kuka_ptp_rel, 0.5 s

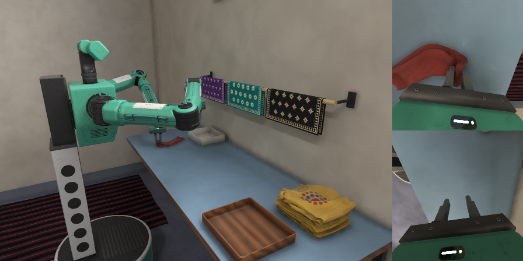R joints 89 49 -77 110 -86 101 -29, 544 -227 233, 1 1 -100, 100 1 1, 40. L joints 102 30 -127 123 81 -58 -11, 437 120 23, 1 -1 -100, -97 22 -1, 16. Torso joints 607. Base. Camera -67 -1464 637, 42 85 -31, 89 -45 -3

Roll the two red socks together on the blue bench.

L: PTP_REL {A1 -0.16, A2 -0.20, A3 0.38, A4 -1.12, A5 3.17, A6 -0.56, A7 -2.31}
L: GRIP(16.1)
